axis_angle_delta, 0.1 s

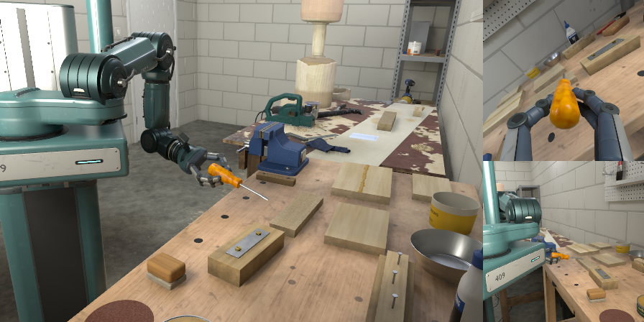R 85 401 88, 81 55 -19, 41 -77 -49, 19, tips 0 -17 122, 10 18 122, -10 15 122. Camera 890 146 417, -88 33 -33, 34 94 3

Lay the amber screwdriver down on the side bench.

position: -1.0 0.6 -2.2; rotation: -0.67 -0.74 0.06 19.9; gripper: 0.4; thumb: 0.0 2.3 -1.1; index: 0.0 -2.2 -1.0; middle: 0.0 -1.4 -0.6
